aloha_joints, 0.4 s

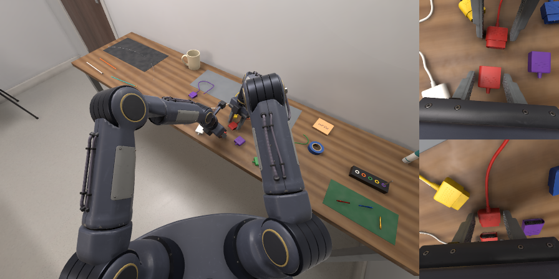R joints -9 67 -40 58 32 73 37, 590 -224 19, -16 27 -95, -87 -50 0, 50. L joints -22 68 9 78 -26 22 -14, 552 -145 20, 24 -40 -88, -86 -51 0, 50. Torso joints 527. Camera 46 -13 710, 56 -9 -82, -16 -99 0
[-0.386, 1.179, 0.150, 1.357, -0.454, 0.388, -0.248, 0.45, -0.151, 1.178, -0.693, 1.011, 0.553, 1.267, 0.645, 0.45, 0.527]

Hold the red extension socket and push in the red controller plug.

[-0.386, 1.188, 0.148, 1.352, -0.455, 0.385, -0.248, 0.24, -0.147, 1.186, -0.690, 1.003, 0.554, 1.266, 0.646, 0.24, 0.527]
